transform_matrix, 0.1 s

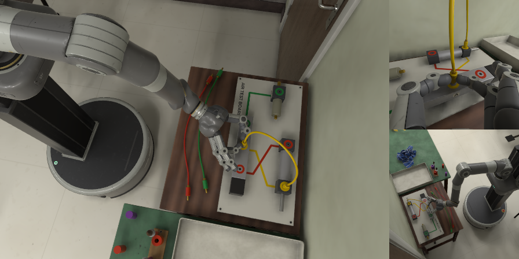R 780 -29 79, 88 -31 -36, -34 -94 -1, 9, tips 0 -18 158, 30 94 176, 0 14 160, -30 95 176. Camera 714 -340 1008, -11 33 -94, 97 23 -3
matrix: 0.340 -0.337 0.878 0.780 -0.133 -0.942 -0.309 -0.029 0.931 -0.012 -0.365 0.079; gripper: 0.009; thumb: 0.000 -0.018 0.158; index: 0.030 0.094 0.176; middle: 0.000 0.014 0.160; ring: -0.030 0.095 0.176

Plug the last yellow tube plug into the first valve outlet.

matrix: 0.343 -0.337 0.877 0.779 -0.134 -0.942 -0.309 -0.028 0.930 -0.012 -0.368 0.074; gripper: 0.000; thumb: 0.000 -0.002 0.148; index: 0.030 0.094 0.177; middle: 0.000 -0.011 0.144; ring: -0.030 0.094 0.176
